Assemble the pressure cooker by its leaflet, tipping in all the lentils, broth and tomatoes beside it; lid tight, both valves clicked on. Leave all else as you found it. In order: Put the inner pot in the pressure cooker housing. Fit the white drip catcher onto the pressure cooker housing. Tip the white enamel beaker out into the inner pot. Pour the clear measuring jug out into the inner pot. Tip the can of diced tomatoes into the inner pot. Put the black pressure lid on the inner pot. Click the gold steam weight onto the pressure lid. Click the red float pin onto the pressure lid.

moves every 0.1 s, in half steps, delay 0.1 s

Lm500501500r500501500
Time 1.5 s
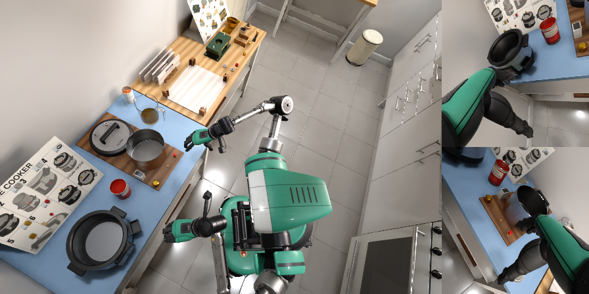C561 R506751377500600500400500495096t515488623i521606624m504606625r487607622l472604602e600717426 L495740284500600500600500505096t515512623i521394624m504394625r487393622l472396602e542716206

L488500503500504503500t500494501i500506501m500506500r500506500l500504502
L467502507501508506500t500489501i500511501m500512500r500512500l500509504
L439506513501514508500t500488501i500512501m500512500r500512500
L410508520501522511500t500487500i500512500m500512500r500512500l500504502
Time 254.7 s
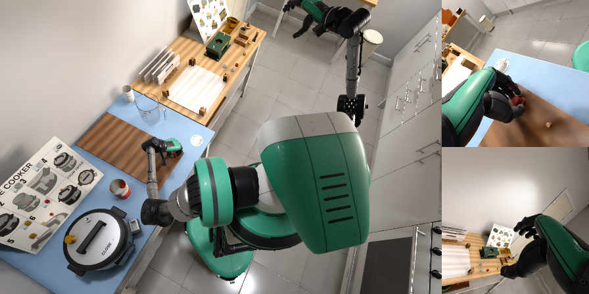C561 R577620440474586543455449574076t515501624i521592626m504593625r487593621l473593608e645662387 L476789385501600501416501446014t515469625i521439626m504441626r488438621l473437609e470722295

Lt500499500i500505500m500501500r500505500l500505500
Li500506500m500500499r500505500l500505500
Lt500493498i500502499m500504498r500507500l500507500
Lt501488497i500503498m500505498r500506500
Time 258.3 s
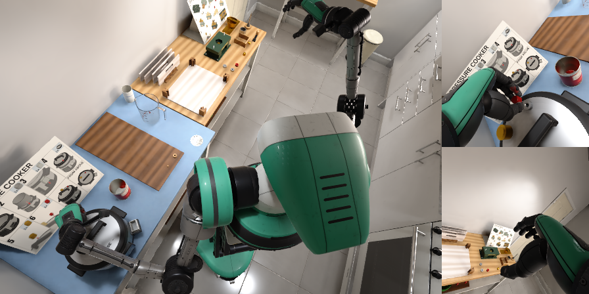C561 R577620440474586543455449574076t515501624i521592626m504593625r487593621l473593608e645662387 L403736292496600504565505424009t515466624i521442625m504443626r488448622l472446609e495709245

L500502500t500487496i499507498
L501506498499500502500
L501510498
L500512500499498502500
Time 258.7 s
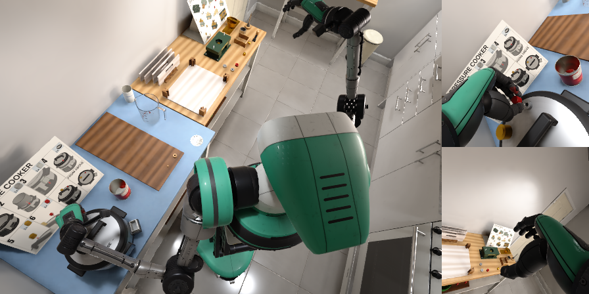C561 R577620440474586543455449574076t515501624i521592626m504593625r487593621l473593608e645662387 L403737292495600503565505424009t515466624i521442625m504443626r488448622l472446609e496710245

L498512499
L498510499499500502500
L498512499
L500512500499500502500
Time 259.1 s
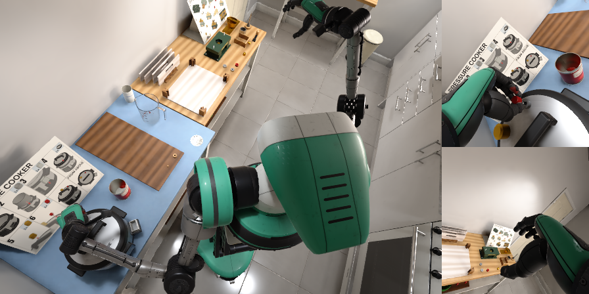C561 R577620440474586543455449574076t515501624i521592626m504593625r487593621l473593608e645662387 L403740292494600502565505424009t515466624i521442625m504443626r488448622l472446609e497710246

L500510500499500502500
L500510500
L500512500
L500510500
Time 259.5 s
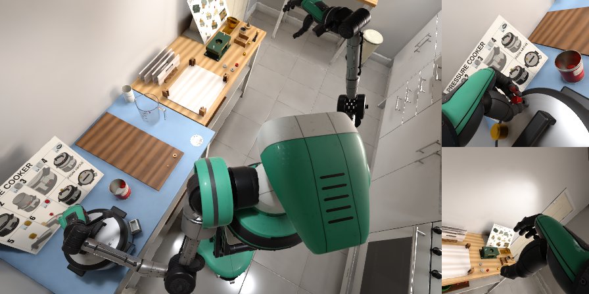C561 R577620440474586543455449574076t515501624i521592626m504593625r487593621l473593608e645662387 L403742292494600502565505424009t515466624i521442625m504443626r488448622l472446609e497711246

L500510500
L500510500
L501512498
L501514498t501485496i499509497
